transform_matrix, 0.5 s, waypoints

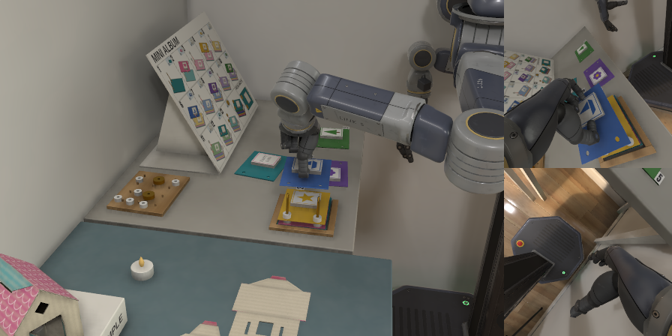R 102 -168 762, -65 4 -76, 76 7 -64, 96, tips 15 -12 123, 21 106 124, 4 106 125, -13 107 122, -28 104 102. L 375 266 885, 0 -1 -100, -3 100 -1, 28, tips 16 -18 107, 16 -78 108, 7 -45 62, -10 -43 56, -22 -41 51. Base. Camera 273 1249 1401, 19 -87 -46, -98 -21 0
right matrix: -0.028 0.762 -0.647 0.102 0.996 0.073 0.043 -0.168 0.080 -0.643 -0.761 0.762; gripper: 0.096; thumb: 0.015 -0.012 0.123; index: 0.021 0.106 0.124; middle: 0.004 0.106 0.125; ring: -0.013 0.107 0.122; little: -0.028 0.104 0.102
left matrix: -0.999 -0.033 0.005 0.375 -0.033 0.999 -0.005 0.266 -0.005 -0.005 -1.000 0.885; gripper: 0.028; thumb: 0.016 -0.018 0.107; index: 0.016 -0.078 0.108; middle: 0.007 -0.045 0.062; ring: -0.010 -0.043 0.056; little: -0.022 -0.041 0.051
base: 0.000 0.000 0.000

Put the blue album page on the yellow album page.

right matrix: -0.028 0.762 -0.647 0.102 0.996 0.073 0.043 -0.169 0.080 -0.643 -0.761 0.761
left matrix: -1.000 0.002 0.003 0.373 0.002 1.000 0.002 0.271 -0.003 0.002 -1.000 0.875; gripper: 0.013; thumb: 0.017 -0.026 0.105; index: 0.017 -0.069 0.106; middle: 0.007 -0.044 0.063; little: -0.021 -0.040 0.052
base: -0.001 0.000 0.000
